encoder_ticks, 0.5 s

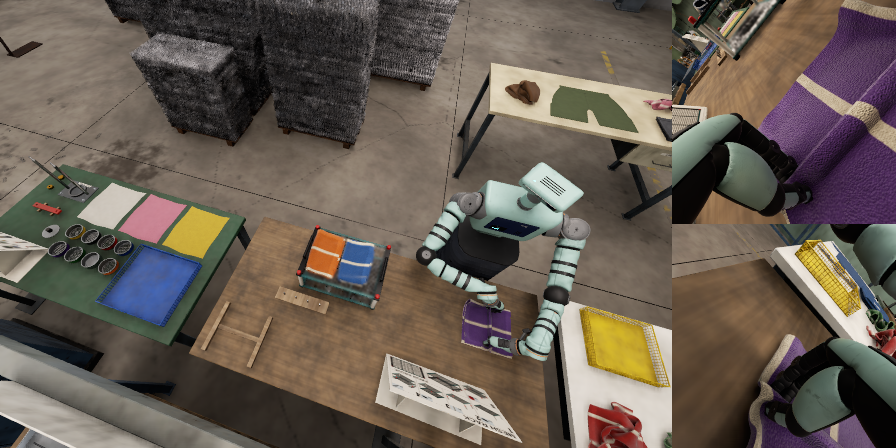R joints 66 37 -60 104 95 -70 3, 436 24 819, 0 0 -100, 3 100 0, 5, tips 12 32 103, 18 50 105, 3 50 105. L joints 69 14 -23 52 97 -99 -31, 605 18 819, 0 1 -100, 0 100 1, 6, tips 14 -22 105, 19 -40 105, 4 -42 105. Torso joints 190. Base. Camera 999 -609 2125, -51 -14 -85, -29 96 2
2802,2468,1368,3231,3126,1251,2082,5,12,32,103,18,50,105,3,50,105,2836,2209,1786,2641,3152,920,1698,6,14,-22,105,19,-40,105,4,-42,105,190,0,0,2048

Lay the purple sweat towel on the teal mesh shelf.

2834,2480,1372,3251,3154,1229,2109,0,15,46,97,17,37,100,4,43,102,2849,2220,1788,2667,3175,891,1738,0,15,-48,96,15,-25,98,4,-36,102,190,0,0,2048
